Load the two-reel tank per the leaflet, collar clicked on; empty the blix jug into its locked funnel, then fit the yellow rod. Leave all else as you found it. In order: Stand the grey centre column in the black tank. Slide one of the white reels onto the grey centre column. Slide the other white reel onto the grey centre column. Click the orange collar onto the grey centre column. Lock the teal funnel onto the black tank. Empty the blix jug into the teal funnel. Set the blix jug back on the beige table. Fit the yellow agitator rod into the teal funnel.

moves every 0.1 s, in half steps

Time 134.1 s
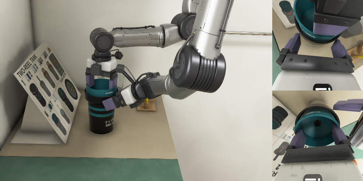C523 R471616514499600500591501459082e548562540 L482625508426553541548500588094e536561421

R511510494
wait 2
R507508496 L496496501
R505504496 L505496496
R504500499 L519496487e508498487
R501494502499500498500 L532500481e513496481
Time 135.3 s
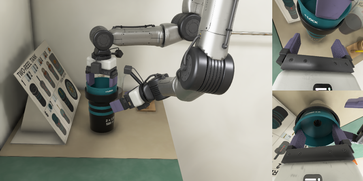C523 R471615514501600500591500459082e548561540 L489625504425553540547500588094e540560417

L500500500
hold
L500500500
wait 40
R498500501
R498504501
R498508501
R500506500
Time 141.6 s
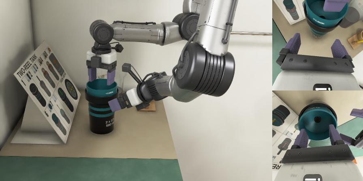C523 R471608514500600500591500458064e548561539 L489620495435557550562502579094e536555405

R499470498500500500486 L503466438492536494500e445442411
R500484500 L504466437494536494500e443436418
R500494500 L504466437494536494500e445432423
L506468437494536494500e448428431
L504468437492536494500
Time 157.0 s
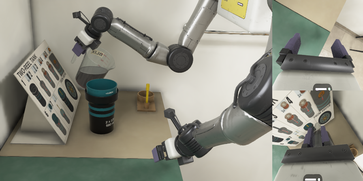C523 R443593552445577531546497589022e543593542 L530640449475571566593500536094e557550363

R489482491507526515500
R491484491506524513500
R492488494505522509500
R494492496504518507500
R497494497504512505500
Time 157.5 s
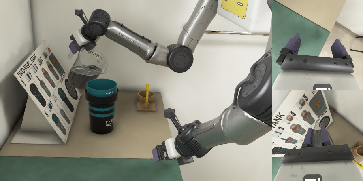C523 R441590550444568548564499577022e541591537 L530640449475571566593500536094e557550363

R499496496503508501500
R499496498500504500500
R499496498498500501500
hold
R500498500498500501500
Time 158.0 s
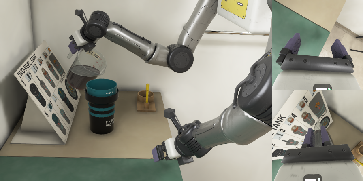C523 R441590550444566550566499575022e541591537 L530640449475571566593500536094e557550363

hold
R500496500
hold
R503490497503500503500
R504486494507500508500
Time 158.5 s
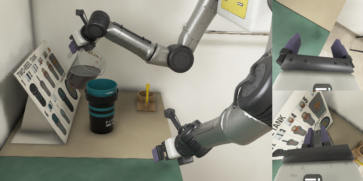C523 R441590550443565550566500575022e542591537 L530640449475571566593500536094e557550363

R506484494508500510500
R506484494509500509500
R508482493510500511500
R508482491510500511500
R508486491507500508500
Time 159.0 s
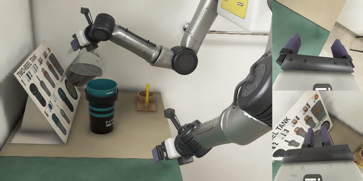C523 R443586548437554556566500575022e546593537 L530640449475571566593500536094e557550363

R504488494506500506500
R505488496506500506500
R506488494506500506500
R506488494504500507500
R504488494505500509500
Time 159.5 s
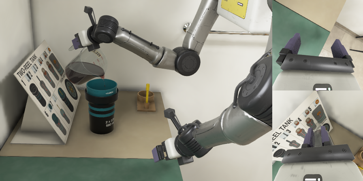C523 R444584547434547559566500575022e548594538 L530640449475571566593500536094e557550363

R504490494506500506500
R504490494506500506500
hold
R504496499
R502496499500500500500
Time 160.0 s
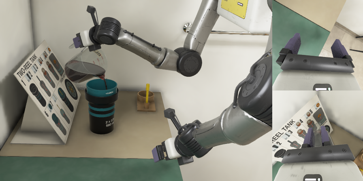C523 R445582546432541560566500575022e550595538 L530640449475571566593500536094e557550363

R501496497503500501500
hold
R501496497501500502500
R502496499501500502500
R501496497
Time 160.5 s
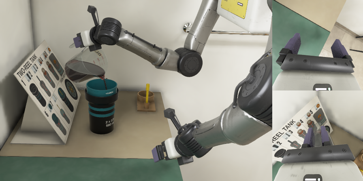C523 R446582546431540561566500575022e550595538 L530640449475571566593500536094e557550363

R501496497501500502500
hold
R502496499501502502500
hold
R501496497501500502500
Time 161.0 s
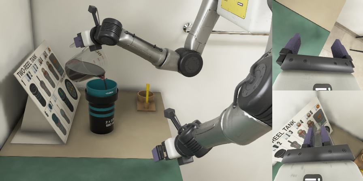C523 R446582545431538562567500575022e551595538 L530640449475571566593500536094e557550363

R501496497501500502500
hold
R501496497503500501500
hold
R502496499501500502500
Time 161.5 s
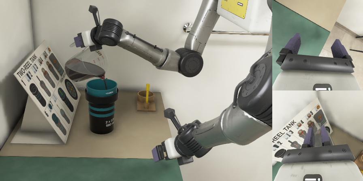C523 R446581545430537562566500575022e551596538 L530640449475571566593500536094e557550363

R502496499501500502500
hold
R499496498503500501500
R499496498
R501496497501500502500
